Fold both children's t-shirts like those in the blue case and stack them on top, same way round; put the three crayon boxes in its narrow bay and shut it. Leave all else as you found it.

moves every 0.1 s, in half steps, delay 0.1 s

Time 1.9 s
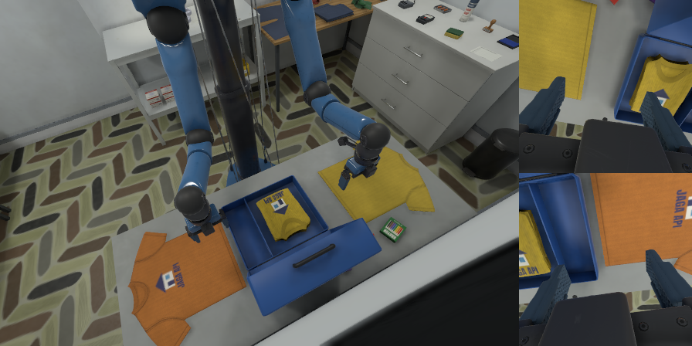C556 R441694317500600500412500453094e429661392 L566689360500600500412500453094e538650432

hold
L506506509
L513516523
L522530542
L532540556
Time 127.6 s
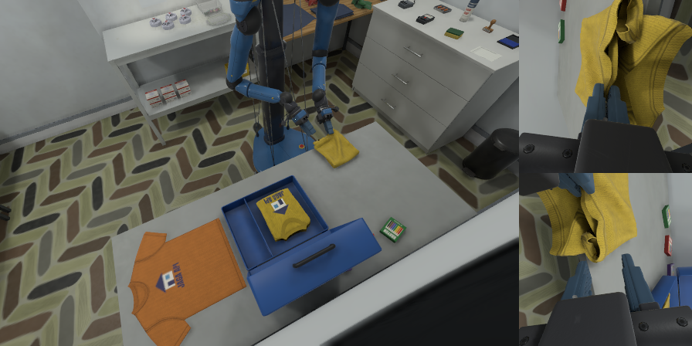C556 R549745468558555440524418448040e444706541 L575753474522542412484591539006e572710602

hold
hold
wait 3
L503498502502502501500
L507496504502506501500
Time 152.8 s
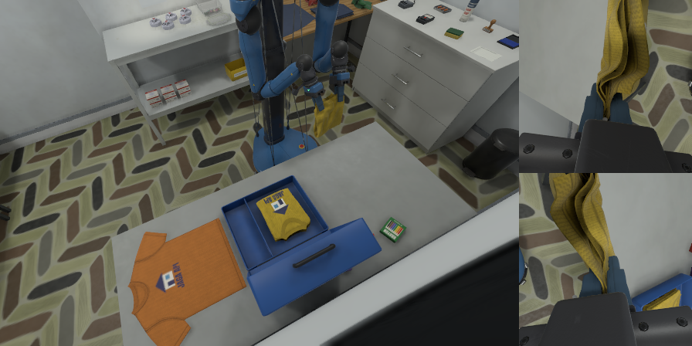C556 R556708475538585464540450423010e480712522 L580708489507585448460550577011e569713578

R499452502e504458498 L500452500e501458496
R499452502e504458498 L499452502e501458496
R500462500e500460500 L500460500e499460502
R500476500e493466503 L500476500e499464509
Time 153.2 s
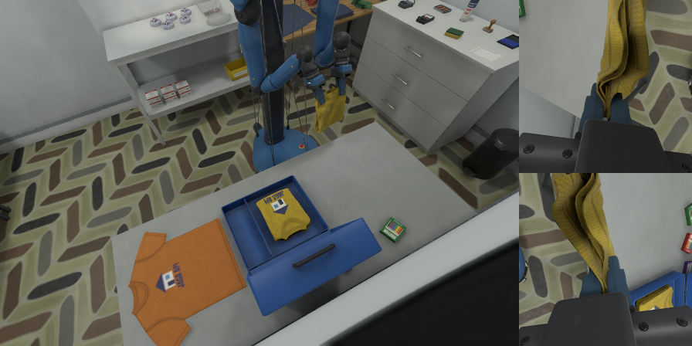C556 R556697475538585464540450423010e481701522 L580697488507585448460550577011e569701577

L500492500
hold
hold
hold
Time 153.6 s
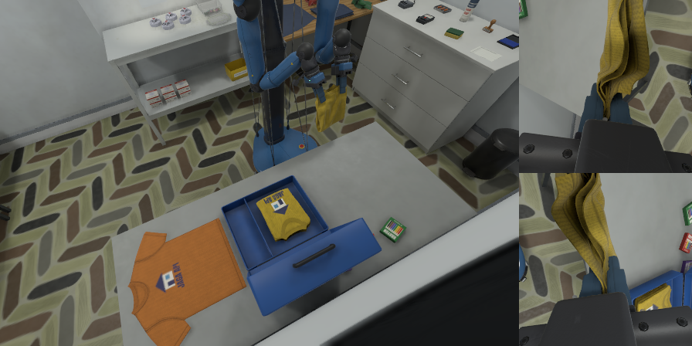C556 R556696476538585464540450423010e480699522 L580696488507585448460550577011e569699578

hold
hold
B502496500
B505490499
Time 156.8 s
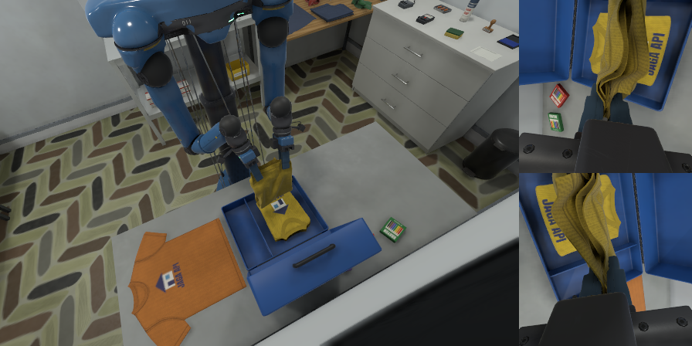C556 R481696370536585462536450421010e407699420 L506696382504585448464550579011e499699471

hold
hold
hold
hold
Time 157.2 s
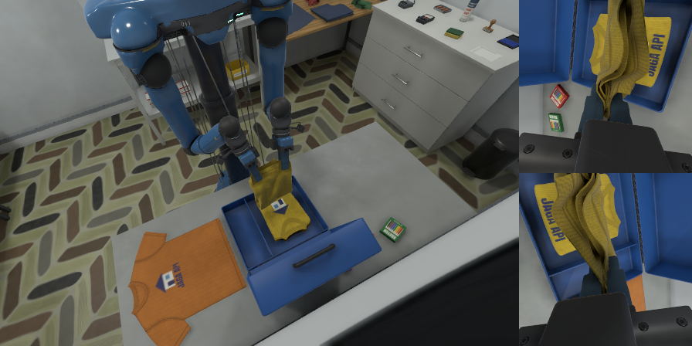C556 R480696369536585462536450421010e407699420 L505696381504585448465550579011e499699471

R498506506502500501500 L498506506502500501500
R495514511503500502500 L495514511503500502500
R493522517508500503500 L493522517508498503500
R493528522509498504500 L491528523509498504500
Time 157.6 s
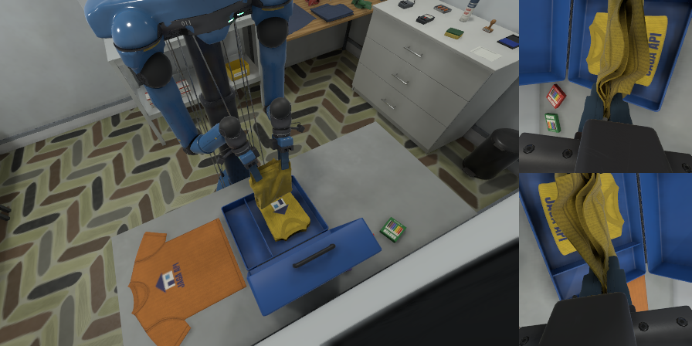C556 R480698371535586464537452420010e406699421 L505698383503586450464548580011e499699473

R490530525509498504500 L490530525509500504500
R490530525509500504500 L491530523509500504500
R491530523509500504500 L493530522509498504500
R494530520509498504500 L492530519509498504500
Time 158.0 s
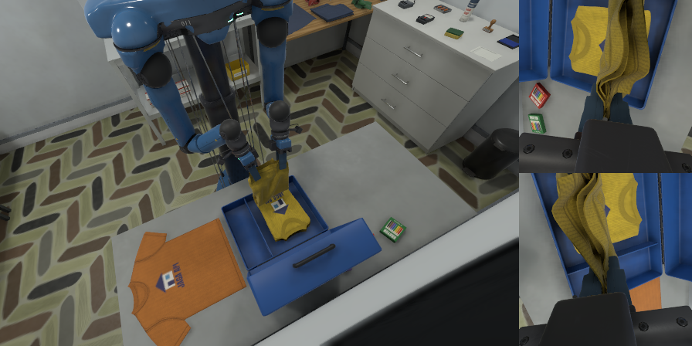C556 R478705376533590470538459418010e402699423 L503705388501590456462541583011e498699478

R495530514509498504500 L493530514509500504500
R496530507509500504500 L496530509509500504500
R497528505509500504500 L498530506509500504500
R498526506509500504500 L498528506509500504500
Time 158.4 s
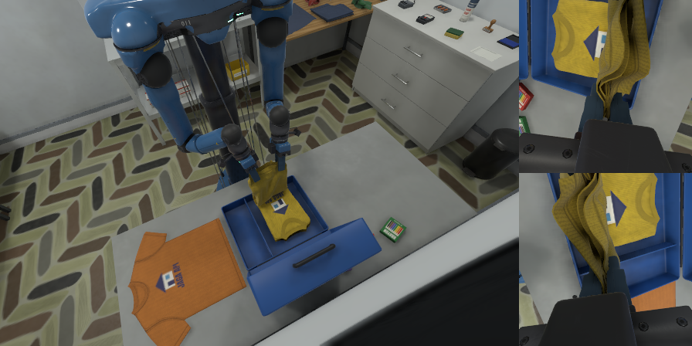C556 R477713379530593477540466415010e399699425 L502713391498593463460534585011e498699481

R498522506508500503500 L498522506508500503500
R498516503506500502500 L499514504505500503500
L499508502
L499502502
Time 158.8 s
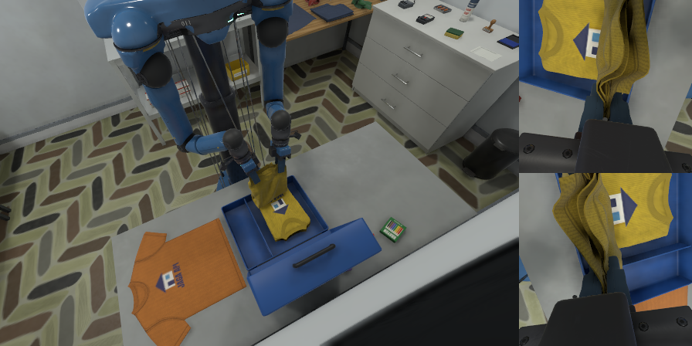C556 R477716380528594481541471414010e398699425 L502716392496594466459529586011e498699482

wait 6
R499500502
hold
hold
hold
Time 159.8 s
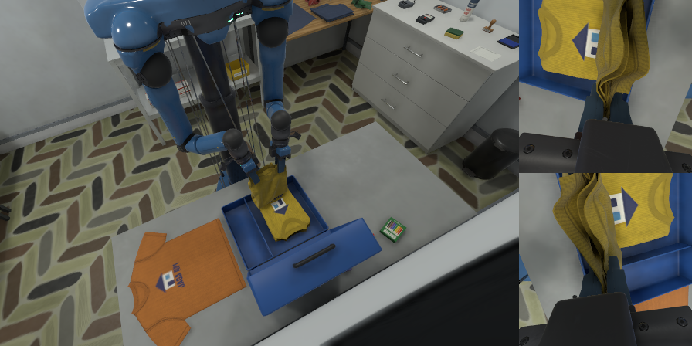C556 R476716380528594481541471414010e398699425 L501716392496594466459530586011e498699482

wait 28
R503502492502500501500 L503502492503500499500
R507504483503502502500 L507504483504500501500
R511506473505502503500 L511506473506500502500
R515508467507500504500 L515508467508500503500
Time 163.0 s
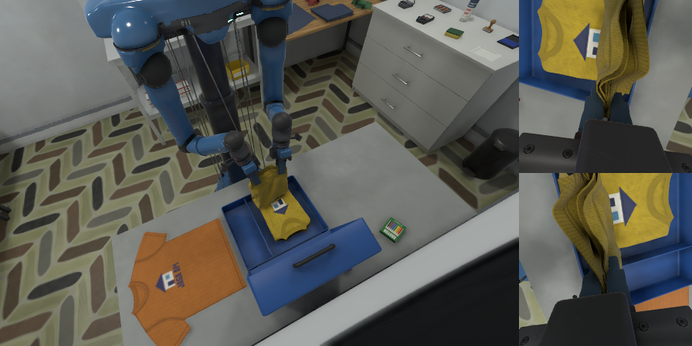C556 R477717378527595483541472413010e400699424 L502717389496595468459528587011e498699479

R517510464508500503500 L517510464508498503500
R515512464508500503500 L516512462508498503500
R514516466509500504500 L515516464509500504500
R515520464511500505500 L516522465513500506500
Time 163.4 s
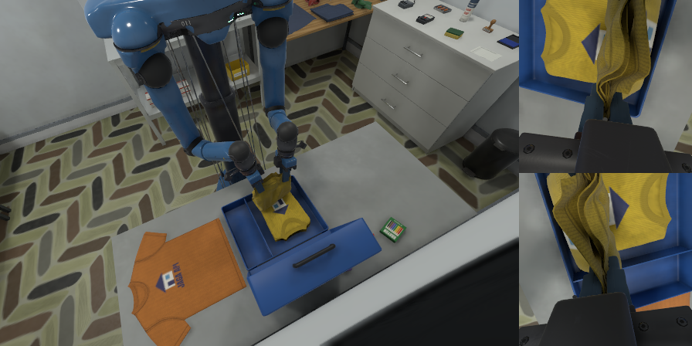C556 R481720370525596488541479412010e408699419 L506720381494596474458521588011e499699468

R516524462513500506500 L516524465513500506500
R517526464513500506500 L517524464513500506500
R517524464511500505500 L517526464513500506500
R516524462511500505500 L517526464513500506500
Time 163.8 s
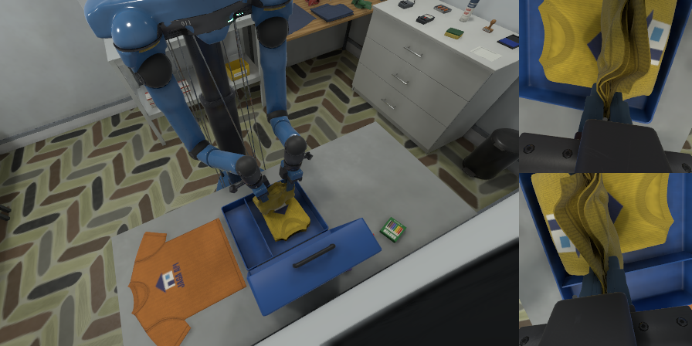C556 R485726361520598499542490410010e417697410 L510726372488598485457509590011e502698454

R515526464513502506500 L515526467513500506500
R515526467514502507500 L514526468514500505500
R514526468514500507500 L514526468514500505500
R514528468515500506500 L514528468514500507500
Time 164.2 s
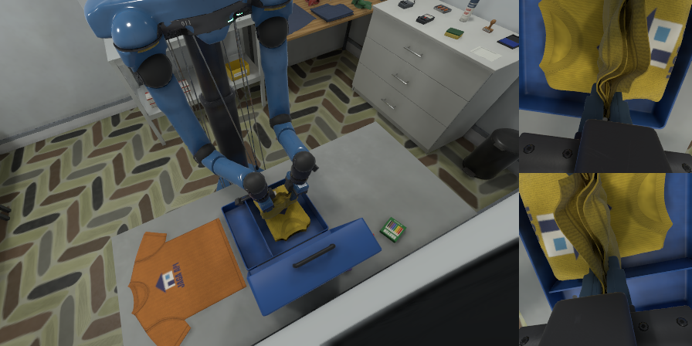C556 R488731354515599508542501409010e423695404 L513731366484599494457499591011e505696446

R514528468514500505500 L514528468514500507500
R513528470513500506500 L514528468514500507500
R512526472516500508500 L515526471515500506500
R511526473519500508500 L512526475517500507500
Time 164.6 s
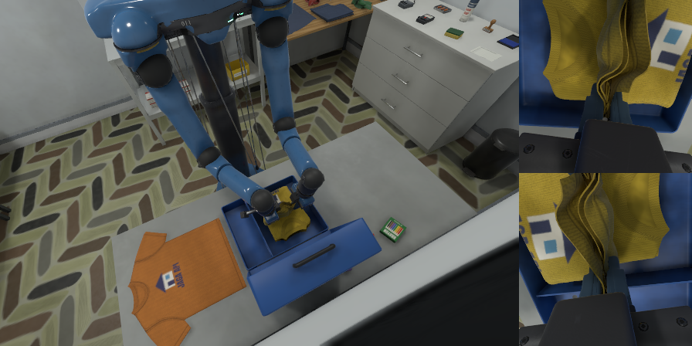C556 R491738347510598519542513410010e429690395 L517738359479598505458486590011e508691434

R511526476519500508500 L511526476519498508500
R510524478519500508500 L510524478520498509500
R507518483516500508500 L507518483516500508500
R505512489511500505500 L505512489511500505500
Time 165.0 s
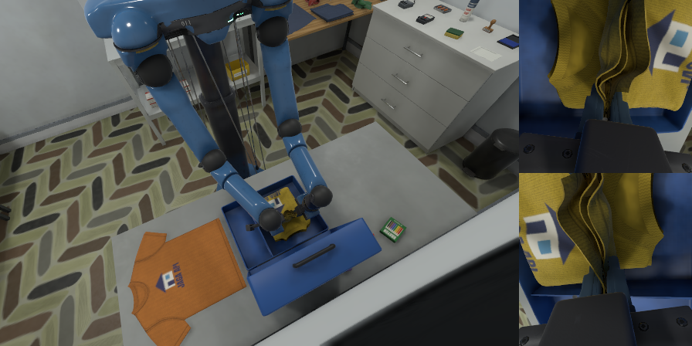C556 R494743342504594533540529413010e438682383 L519743353472594519459471586011e513683421

R502506494 L502506497
R498500499502500501500
hold
hold
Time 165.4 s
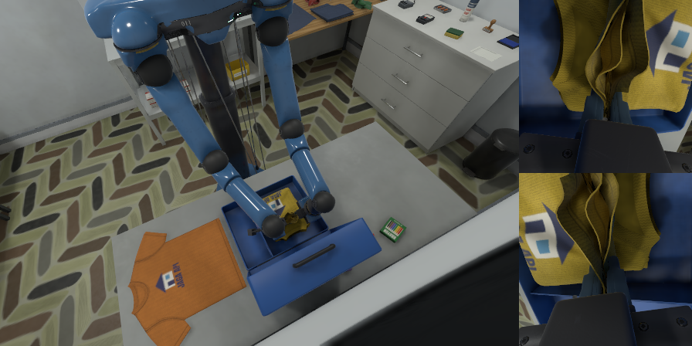C556 R494744341502593536540533414010e441678379 L520745353471593521459468585011e515680416

L500500500
hold
hold
R498500499
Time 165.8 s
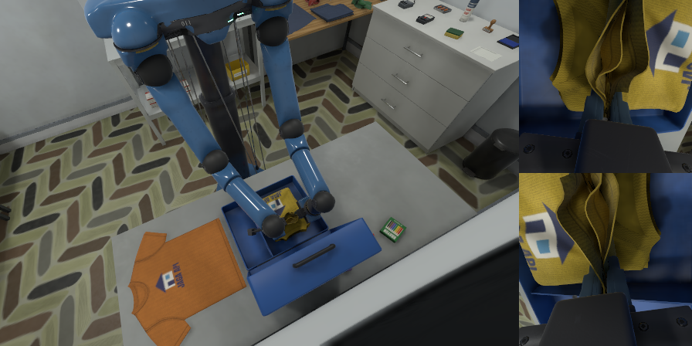C556 R494745341502593536540533414010e441678379 L520745353471593521459468585011e515680416

hold
R500500500
hold
hold
hold
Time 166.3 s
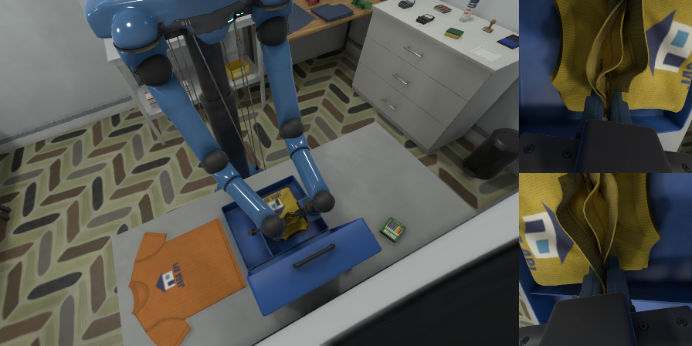C556 R494745341502593536540533414010e441678379 L520745353471593521459468585011e515680416

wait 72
R502504504 L502504504502502501500
R503510509 L503508509
R503510509 L505510511
R503508509500500500511 L503510509500500500510
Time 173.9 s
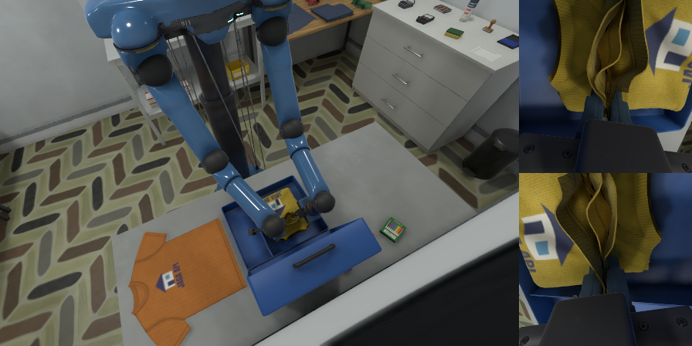C556 R495746341502593536540533414010e441678379 L520745353471593522460467586011e515680416

R505508503 L503506502
R503506495500500500525 L505504496500500500524
R505502489498500499500 L505502489
R508502484497500498512 L507502486497500498531
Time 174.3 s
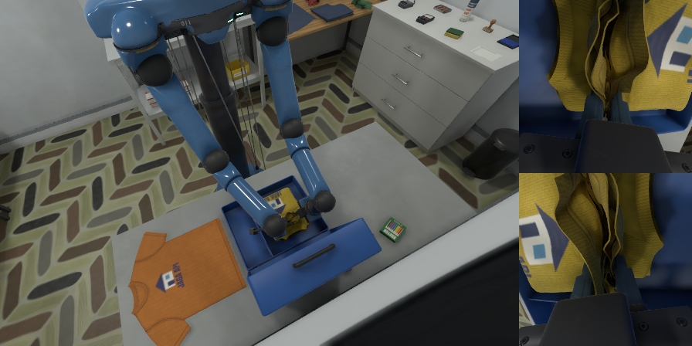C556 R495747342502593536540533414032e442677379 L521747354471593522460467586013e515680417

R508500481495500497500 L508500481492500497500
R509498480491500496500 L509500480492500497505
R511496476487500494500 L511496476489500495500
R513494470486500493500 L513494470486500493500
